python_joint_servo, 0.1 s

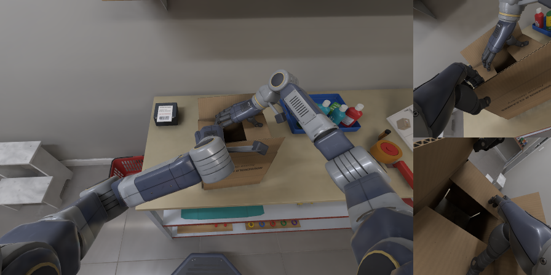R joints 25 60 -59 52 83 -82 -82, 574 -117 246, 7 -1 -100, -12 99 -2, 96, tips 13 -37 105, 21 130 107, 4 130 108, -12 130 105, -31 125 83. L joints 6 39 -69 111 -4 -105 71, 430 -29 328, 15 -9 -98, -98 -10 -14, 18, tips 16 -29 124, 21 -63 125, 5 -61 124, -13 -59 121, -28 -62 109. Torso joints 822. Base. Head 1 53. Camera 107 0 824, 60 1 -80, 1 -100 0
right.servo_j([0.428, 1.042, -1.027, 0.903, 1.442, -1.432, -1.437])
right.gripper.move(0.096)
right.move_thumb(0.013, -0.037, 0.105)
right.move_index(0.021, 0.130, 0.107)
right.move_middle(0.004, 0.130, 0.108)
right.move_ring(-0.012, 0.130, 0.105)
right.move_little(-0.031, 0.125, 0.083)
left.servo_j([0.098, 0.688, -1.202, 1.934, -0.069, -1.825, 1.246])
left.gripper.move(0.018)
left.move_thumb(0.016, -0.029, 0.124)
left.move_index(0.021, -0.063, 0.125)
left.move_middle(0.005, -0.061, 0.124)
left.move_ring(-0.013, -0.059, 0.121)
left.move_little(-0.028, -0.062, 0.109)
torso.move(0.822)
base.move(0.000, 0.000, 0.000)
head.move(0.010, 0.931)

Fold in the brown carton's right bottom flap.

right.servo_j([0.424, 1.040, -1.019, 0.881, 1.456, -1.435, -1.463])
right.move_thumb(0.013, -0.036, 0.105)
right.move_ring(-0.013, 0.131, 0.105)
right.move_little(-0.031, 0.126, 0.083)
left.servo_j([0.095, 0.692, -1.198, 1.931, -0.065, -1.825, 1.244])
left.gripper.move(0.021)
left.move_thumb(0.015, -0.028, 0.124)
left.move_index(0.021, -0.066, 0.125)
left.move_middle(0.004, -0.065, 0.125)
left.move_ring(-0.013, -0.066, 0.121)
left.move_little(-0.028, -0.068, 0.109)
